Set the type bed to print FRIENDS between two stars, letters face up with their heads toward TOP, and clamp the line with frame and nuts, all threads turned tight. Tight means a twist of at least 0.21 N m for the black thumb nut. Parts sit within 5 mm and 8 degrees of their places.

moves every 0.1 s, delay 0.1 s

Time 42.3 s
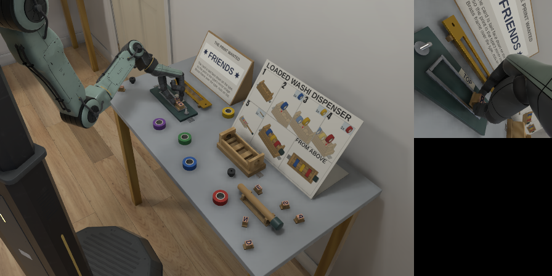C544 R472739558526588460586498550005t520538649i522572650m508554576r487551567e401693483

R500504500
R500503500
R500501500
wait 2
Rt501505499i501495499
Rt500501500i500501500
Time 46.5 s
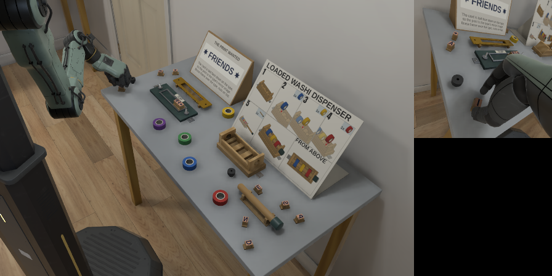C544 R410741585504598519598499482017t519530649i520582650m508552589r487548580e387691490

R500506499t500502500i500498500m500501500r500501500
Rr500500501
Rm500500501r500500501
Rt500501500i500498500
Rt500505500i500495500
Rt500506500
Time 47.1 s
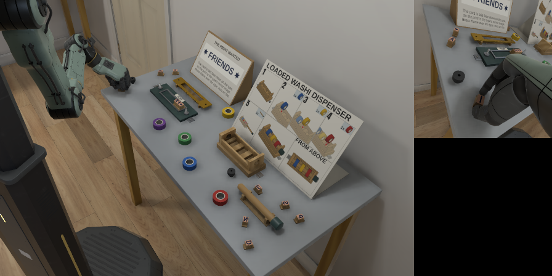C544 R410743585504598519598500482011t519535649i520577650m508552590r487548580e387691490

Rt500505500i501495500
Rt500505500i501494500
Rt500502499i500497499
Rt501505498i501495498m500500498r500500498
Rt501509497i501491497m500499496r500500496
Rt501511497
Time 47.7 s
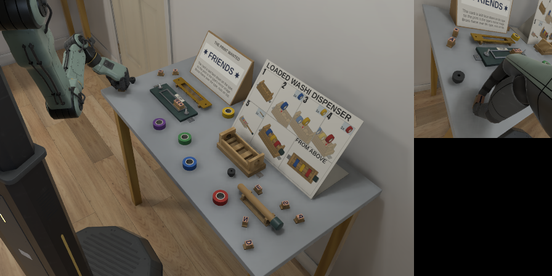C544 R410743585504598519598500482005t520538649i521574650m508552589r487548579e387691490

Ri502491497m500500496r500500496
Rm500500496r500500497
Rm500500496r500500497
Rm500500496r500501497
R501498500
